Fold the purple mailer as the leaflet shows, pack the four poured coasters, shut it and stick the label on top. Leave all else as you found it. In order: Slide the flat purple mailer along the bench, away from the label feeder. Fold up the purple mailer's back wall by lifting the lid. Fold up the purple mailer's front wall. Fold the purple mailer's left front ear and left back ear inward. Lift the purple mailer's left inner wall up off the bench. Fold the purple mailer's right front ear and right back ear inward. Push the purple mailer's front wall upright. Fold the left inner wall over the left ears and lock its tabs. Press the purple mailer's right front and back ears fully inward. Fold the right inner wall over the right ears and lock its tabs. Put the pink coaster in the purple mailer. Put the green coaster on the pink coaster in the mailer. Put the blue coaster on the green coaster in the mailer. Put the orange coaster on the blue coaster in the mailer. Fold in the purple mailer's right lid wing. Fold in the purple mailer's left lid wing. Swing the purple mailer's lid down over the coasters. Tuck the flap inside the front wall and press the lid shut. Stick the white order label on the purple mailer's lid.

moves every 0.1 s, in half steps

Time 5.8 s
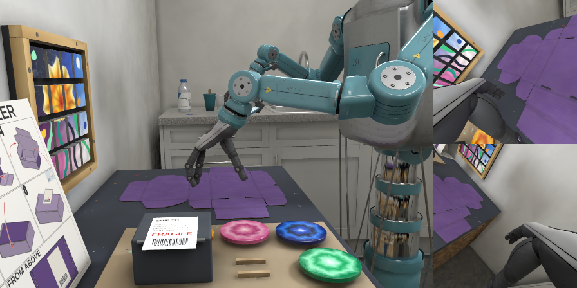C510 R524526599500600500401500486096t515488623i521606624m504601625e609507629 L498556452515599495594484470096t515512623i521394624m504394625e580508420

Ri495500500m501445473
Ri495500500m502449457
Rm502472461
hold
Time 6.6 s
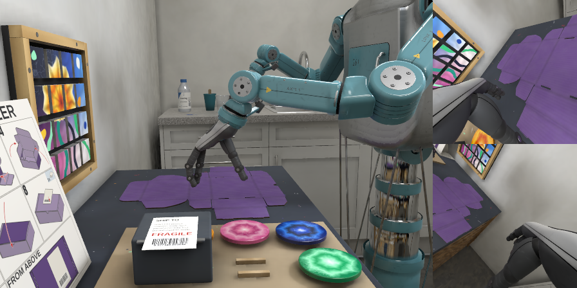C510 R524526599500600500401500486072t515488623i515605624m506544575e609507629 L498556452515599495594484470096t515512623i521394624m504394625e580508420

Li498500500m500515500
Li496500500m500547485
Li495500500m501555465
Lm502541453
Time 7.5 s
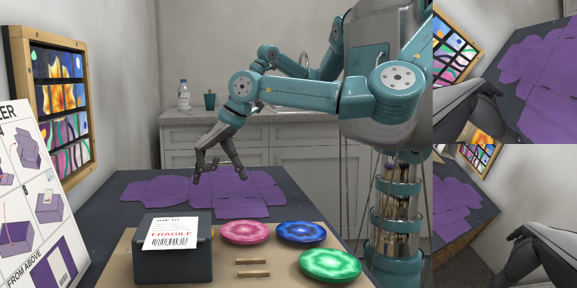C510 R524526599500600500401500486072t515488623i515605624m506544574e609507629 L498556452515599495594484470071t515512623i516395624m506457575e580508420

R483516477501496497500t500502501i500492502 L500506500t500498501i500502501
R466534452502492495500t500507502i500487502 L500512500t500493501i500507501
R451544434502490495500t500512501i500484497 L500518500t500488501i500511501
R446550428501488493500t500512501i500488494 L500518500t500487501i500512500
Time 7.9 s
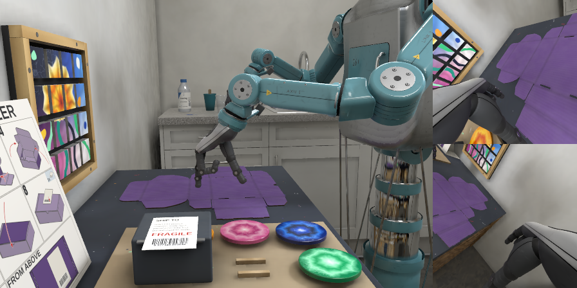C510 R518532591503600501402503481059t515493624i515592625m506544574e600507628 L498558452515599495594484470062t515507624i516402625m506457575e580508420

R446552424501486493500t500510500i500490487 L500520500t500490501i500513492
R446552424501486493500i500491485 L500522500t500495499i500513485
R446552422501488493500t500502497i500497492 L500524500t500499497i500511484
R444552423501488493500t500505493i500497495 L500526500t500496493i500503492
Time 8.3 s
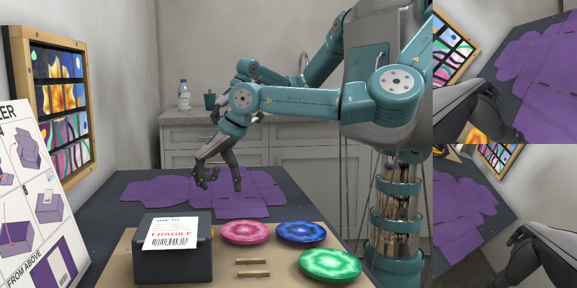C510 R507543575509600503404510472042t515504624i515579609m506544574e585513616 L498562452515599495594484470042t515496625i516420611m506457575e581509421

R446552424502488495500t501510485 L500524500t500491486i500502496
R448556427502488495500t501512488i500497499 L500522500t501489486i500500499
R456568439502490495500t501515499i502490496m500500498 L500518500500498500500t501488497i501508497m500500498
R467580454501492497500t499497501i500500499m500499500 L500516500t499504504i500500499m500499500
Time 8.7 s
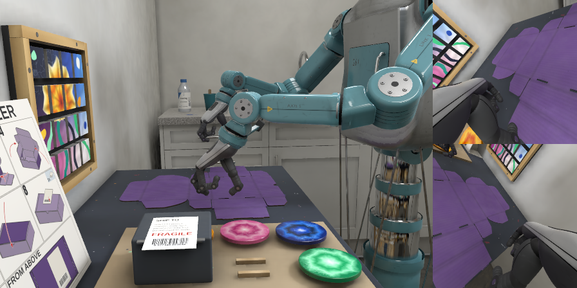C510 R496556560514599506408515464027t516517613i516575607m506544574e573516602 L498567452515599495594484470029t517484612i516423608m506457574e581510423

R484580475t499499496i500501500 L500514500t499500496i500499500
R495570494t500497492i499506502m500500501 L500512500t499496496i500503499m500500499
R501542502498500501500 Lt501485494i502512496m500500497
L500502500t500500496i500498500m500500501
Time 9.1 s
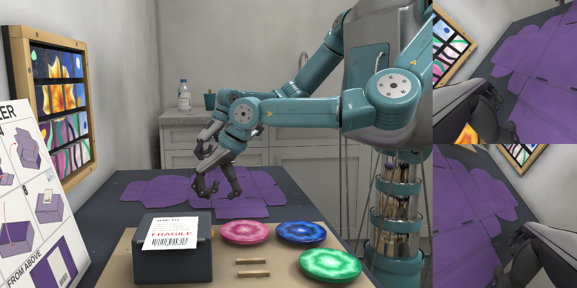C510 R494569557515599506409516463029t516516608i516577608m506543574e573518596 L498570452515599495594484470022t516480610i517429606m506456573e581511424

R500502500500500500500 Lm500500502
Lm500500502
hold
R500504500 L502504499
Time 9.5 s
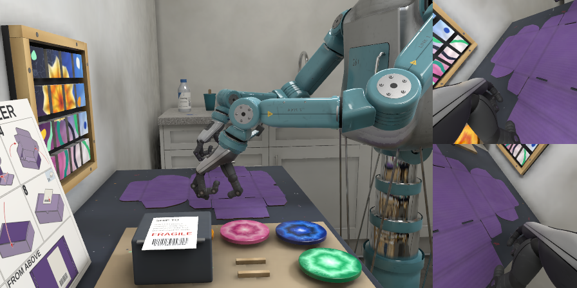C510 R494570557515599506409516463030t516516607i516578608m506544574e573518596 L498570452515599495594484470029t516483607i516422607m506456574e581511424

R502526499 L504526498
R504548498 L503548496
R503548496 L502550499
R504536498 L504538500
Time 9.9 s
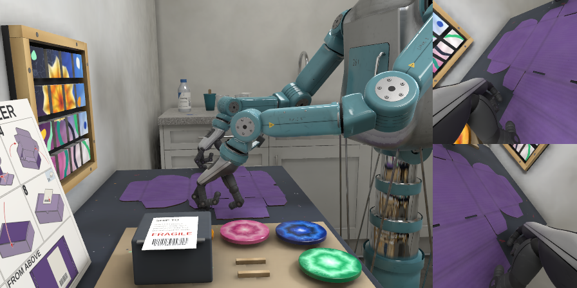C510 R494577557515599506409516463030t516516607i516578608m506544574e574520594 L499577452515599496594484471029t516484607i516422607m506456574e582512426

R516518501 L518520500
R534510502 L534508502i500500501
R547510502 L547508500
R553508504 L551508500i500500502
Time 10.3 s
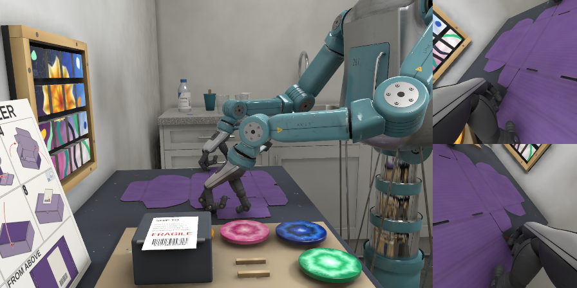C510 R499579557513599505408514463030t516516607i516578607m506544574e578522597 L504579452514599496594486470029t516484607i516422606m506456574e586515423

R555508503 L554508501
R553508504i500499501 L554508501498500496500
R553508504 L554508501i500501502
R553508504 L554508501
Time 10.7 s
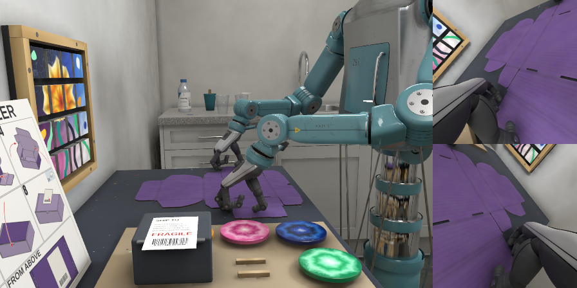C510 R509579557513599505408514463030t516516607i516578607m506544574e586523602 L513579453513599496595486471029t516484607i516422607m506456574e595518418

R553508504i500499502 L553508499
R550508503 L548508499
R534508502 L533508500i500500502
hold
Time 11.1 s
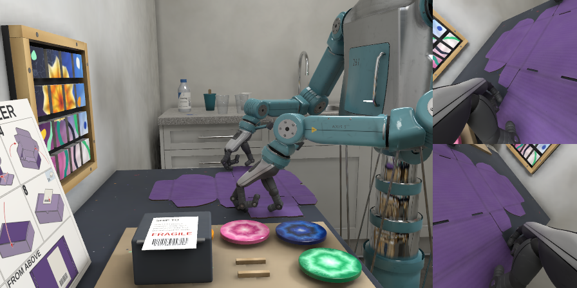C510 R517578558513599505408514463029t516516607i516578607m506544574e593524605 L522578453513599496595486471029t516484607i516422607m506456574e602520414

hold
L506510499
R505504502 L506504499t499503503i499498505e497496495
R503482501i500500502 L504480500t499508510i499490514
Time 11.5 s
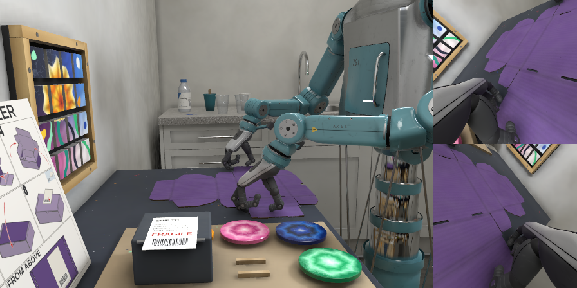C510 R518578558513599505408514463029t516516607i516578607m506544574e593524605 L522578453514599496595486471030t516484607i516422608m506456574e602519414

R493458499 L502452504497504499500t500511515i499484518
R467442487500508500500i500500499 L502444519496514506500t499514513i501487514
R445448473500516500500 L508452536493522512500t500510508i501493505
R428468461500522500500 L516470548492528515500t502505503i500498500
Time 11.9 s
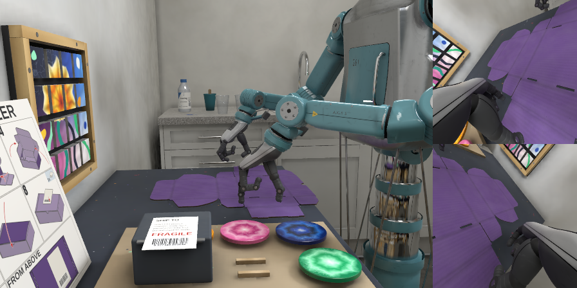C510 R512569555514599505407515468029t516516607i516577608m506544574e587523602 L523568457509599492592489463053t515500624i516406627m506456574e601518411

R419488454502526499500 L520486552491532518500t502503501i500499499
R414498450500528500500 L522496552491532519500t500502500i500500499
R414498448500528500500 L522496552493532519500i500497498
R414498450500528500500 L522496552493532519500i500496498
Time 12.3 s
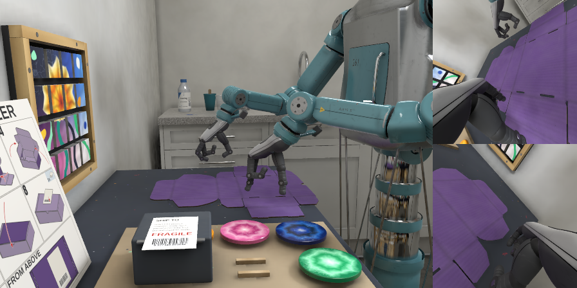C510 R494567545516599502402516487029t516516607i516578608m506544574e572522585 L527566467493599485582498443055t516502625i515409628m506456574e603519412

R413500450501530502500 L522498552491532519500i500496498
R413500450501530502500 L522498552491532519500i500496498
R418502452501526502500 L521496550493532519500i500496498
R436512464499520503500 L521496550492532517500i500496498
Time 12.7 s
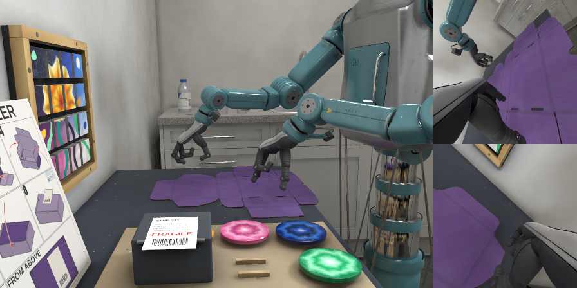C510 R476567534517599499402517507029t516516607i516578608m506544574e558511566 L530565478475595483566504425055t515502625i515409628m506456574e605520413

R460520477499514503500 L522498552491532518500i500495498
R481516491 L522498552491532519500i500495498
R495508498501502502500 L521498550493532519500i500495498
L521496550493532519500i500496498
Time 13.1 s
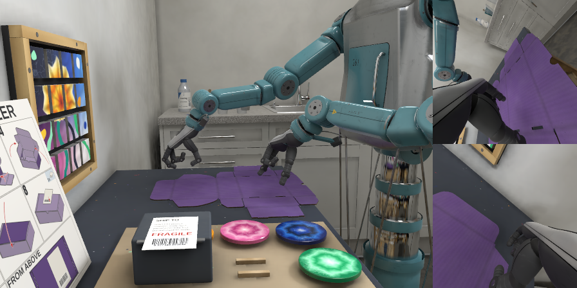C510 R471570531516599498402516513029t516516607i516578608m506544574e553505559 L534565489458590485546507412055t515503625i515408627m506456574e605522415

L521496550491532519500i500496498
L520498548491532519500i500496498
L520498548491532519500i500496498
R498500501 L520498548492532517500i500496498
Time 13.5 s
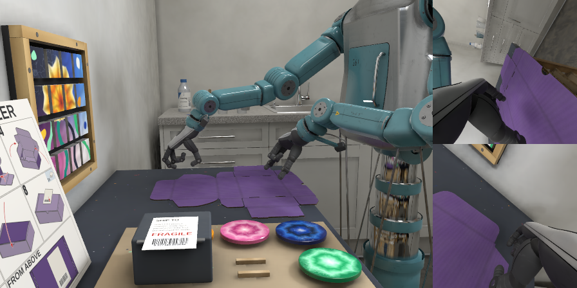C510 R471570531516599498402516513029t516516607i516578608m506544574e553505559 L538564499443582491523506403055t515503625i515408628m506456574e604522417

L519500546492530517500i500496498
L516510539493526514500i500496498
L514520529494520511500i500496498
L508516516i500495498
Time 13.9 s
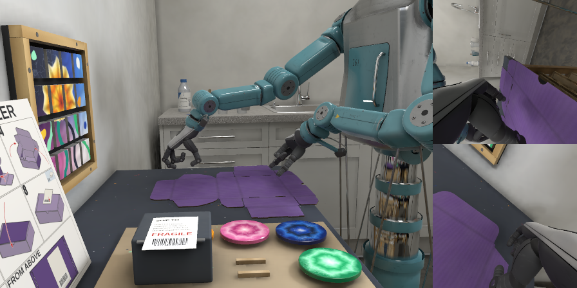C510 R471570531516599498402516513029t516516607i516578608m506544574e553505559 L541565508434575499504502400055t515503625i515409628m506456574e602522419

Li500495498
Li500495498
L499500498500500500500i500496498
Li500496498
Li500496498
Li500496498
Li500496498
Li500496498
Li500496498
R500504500 L500504500i500495498
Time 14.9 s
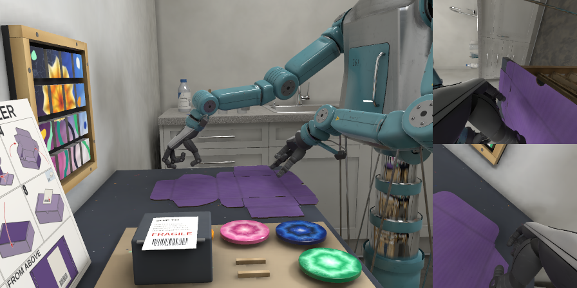C510 R471570531516599498402516513029t516516607i516578608m506544574e553505559 L542566508433574499503502400055t515503625i515409628m506456574e602523419

R501526502 L498524501i500495498
R499548503 L498544501500502500500i500495498
R498550501 L497548499i500496498
R499536498e477444456 L497542499i500496498
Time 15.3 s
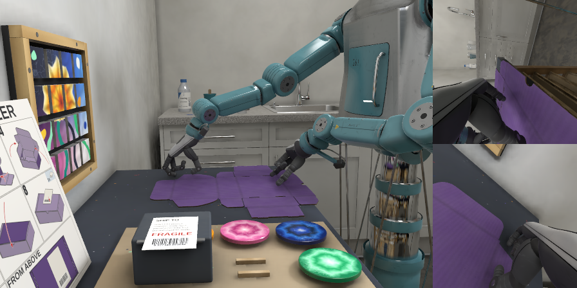C510 R471578532516599498402516513029t516516607i516578608m506544574e551500555 L541573508433574500502502400055t515503625i515408627m506456574e603524421

R502518499e482456466 L501536502i500496498
L500532500i500495498
Ri500502502 L498530496t504484502i502503501m500500499
Lt506465501i504521501m500500497
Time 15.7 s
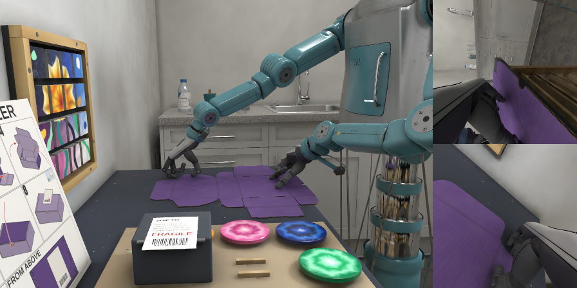C510 R471579532514599498402514513029t516516607i516577606m506544574e549494550 L542576509432573501502503400057t509505623i512410627m506456574e604525422

R503510501 Lt508449496i506539497
Lt510456494i506538496m500500497
Lt508478495i505525495m500500497
R504508500i499504503e511528519 Lt503505501i503509497m500500497
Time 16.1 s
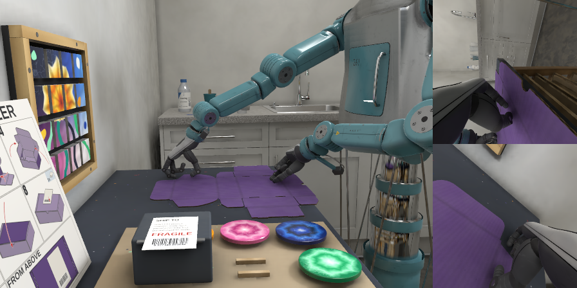C510 R470579532514599498402514513029t516516607i517576606m506544574e548494550 L541575511431573504501506400001t515458620i514428628m506456570e604525423

R509504500e521552539 Lt500520505i502501498m500500497
R514502502e522554543 Lt500528505i502494499m500500497
R520504504i499503502e521542536 Lt502528505i502491500m500500497
R521508503e518532529 Lt504525503i502490500m500500497
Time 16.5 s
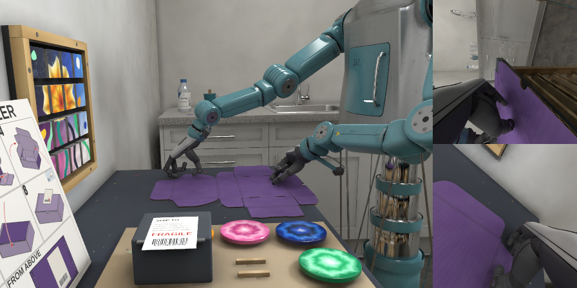C510 R472578532514599498402514513030t516516607i516580608m506544574e552504558 L541575510431573503501505400021t510475624i513422626m507456566e604525422

R519508502 Lt505520501i502489500m500500497
R514508502 Lt506516500i502489500m500499499
R508506503i500499500 Lt507513500i502488500m500500501
R508488503500500491500i500498500 Lm500500503
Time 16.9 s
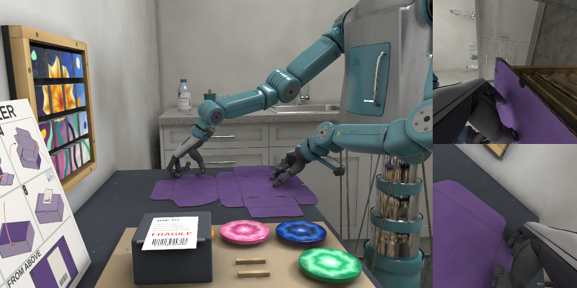C510 R475578532514599498402514513031t516516607i515581609m506544574e555507561 L541575509431573503501505400039t508492625i513419626m507456565e605525422

R508470503499502485500 Lt507508500i502488499m500501504
R509454500498500481500i501495499 Lm500500504
R511450499498500481500i501494498 Lt508507500m500500503
R513452500498500481500i501492498 Li503492500m500500503
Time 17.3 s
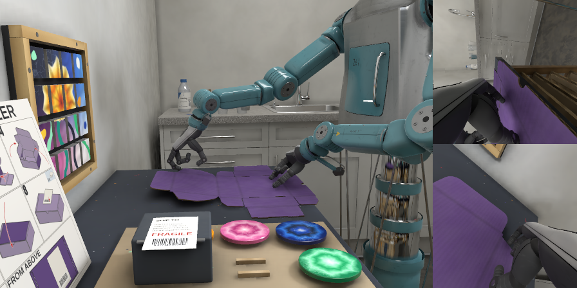C510 R476569532525597497404525513032t516516607i515584609m506544574e553505562 L541576510431573502502504400045t507495624i512413626m507456569e605525422

R516454501497500479500i501491498
R521454501497500479500i501490498 Lm500500502
R525456501498500481500i502489498
R529460500499500483500i502489498
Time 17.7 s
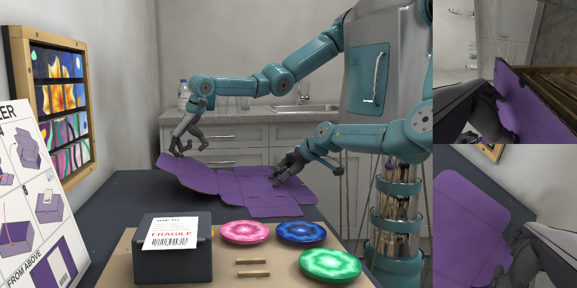C510 R479558532536593495408536513032t516516607i515582608m506544574e550502564 L541576510431573502502504400047t507495624i512410626m507456572e604525422

R526468499498498486500i502489498
R501490497499498494500i501490498 Lm500500501
R473516495501498502500i501491499
R459538497503500512500i500502501
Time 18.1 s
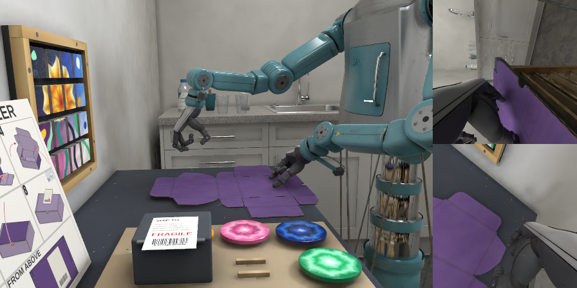C510 R479555532539592495409540512026t516516607i517571605m506544574e549499562 L541576510431573502502504400047t507495624i512410626m506456572e604525422

R464558499502500519500i499506502
R475574499502500523500
R482582500503500525500i500504501
R487578500505500524500i500502500
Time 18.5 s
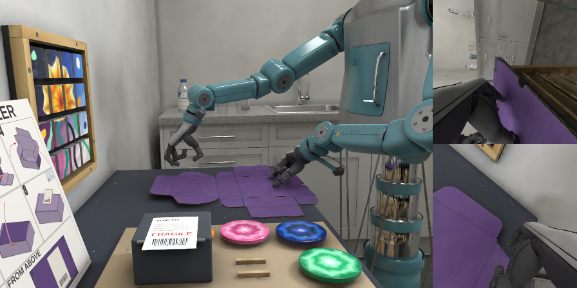C510 R473569532525597497404525513029t516516607i516577607m506544574e550500558 L541576510431573502502504400047t507496624i512410626m506456573e604525422

R488566499503500521500
R493542499501500513500
R496516500
hold
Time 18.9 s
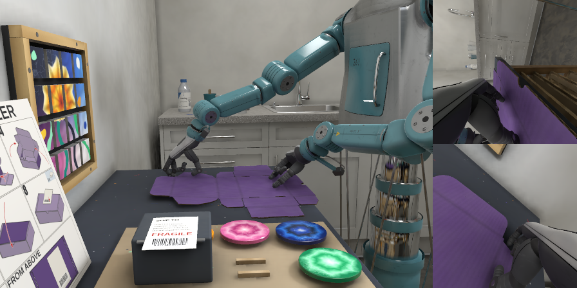C510 R471578532515599498402516514030t516516607i516578607m506544574e551500555 L541576510431573502502504400047t507495624i512410626m506456573e604525422

hold
hold
hold
R511502499
R522502501
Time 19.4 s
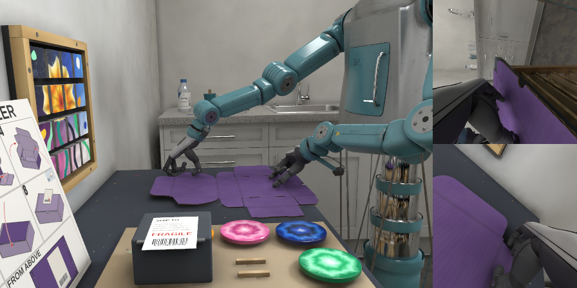C510 R472578532515599498402515514030t516516607i516578607m506544574e552503557 L541576510431573502502504400047t507496624i512410626m506456573e604525422

R529504502
R529498500
R524476500i500498500
R519446502499496498500i500497500
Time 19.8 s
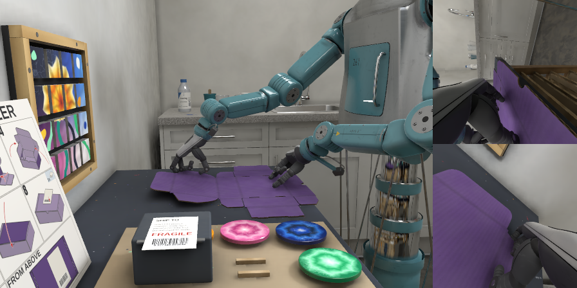C510 R478576532515599498402515514031t516516607i516580608m506544575e557511564 L541576510431573502502504400048t507496624i512409626m506456573e604525422

R524426504499484498500e510514555
R532420507499472498500i500496499
R537426509501466497500
R538434511501464497500i500494498
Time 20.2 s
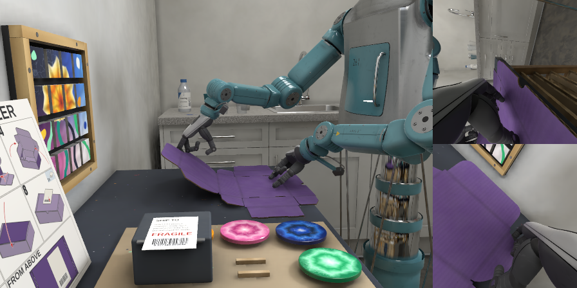C510 R484560533516599501401516497031t516516607i516581609m506543574e560514576 L541576510431573502502504400048t507496624i512409626m506456573e604525422

R540444510498462496500
R544452510498462496500i500492498
R549458510500462496500i501491497
R553464510501462497500m500501502
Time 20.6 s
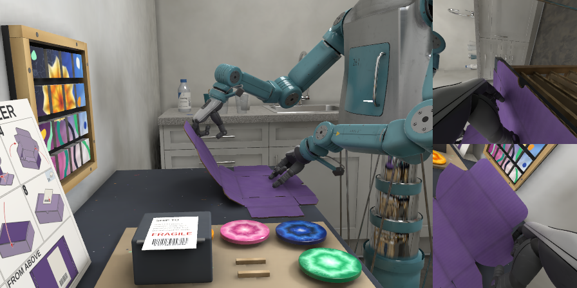C510 R493548536516599505406517470030t516516607i515581609m506543573e562514586 L541576510431573502502504400048t507496624i512409626m506456573e604525422

R556474511501462497500i501491497
R558480510500462496500
R555486509502462495500
R546492509500462496500m499501502
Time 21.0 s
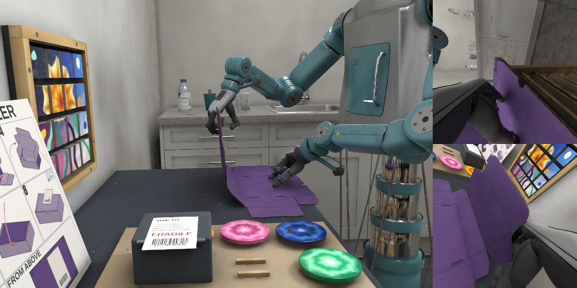C510 R506543538515598511418519446028t516516607i517574606m506544574e566514595 L541576510431573501502504400048t507496624i512409626m506456573e604525422

R530498508499462494500i500498500
R514502507498462492500i499500500
R501502506497464493500i499501500m500500499
R494504505497464493500
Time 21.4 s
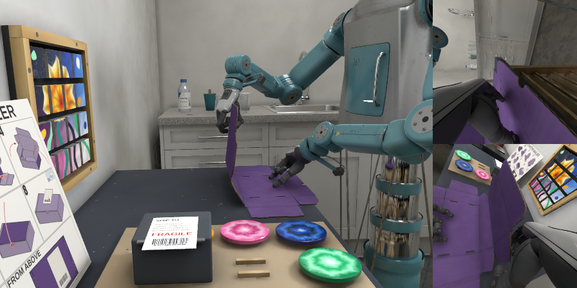C510 R510542540516598514437521425028t516516607i517574606m506544576e566512599 L541576510431573501502504400048t507496624i512409626m506456573e604525422

R491504504497464493500i499502501m501499499
R493506503498462490500
R493504503498462490500i499502501
R493504503497464493500
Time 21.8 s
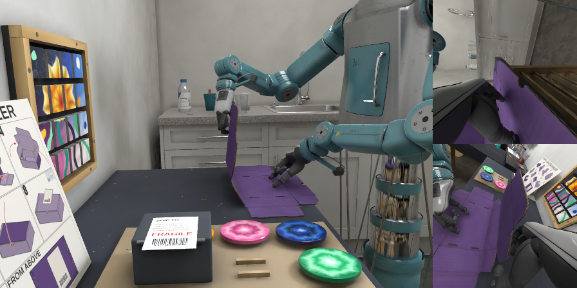C510 R509543541518597516461522411029t516516607i516576607m506543575e562508597 L541576510431573502502504400048t507496624i512409626m506456573e604525422

R493504503497464493500i499501501
R494506505497464493500i499501501
R493512503498464492500
R494522501498464490500
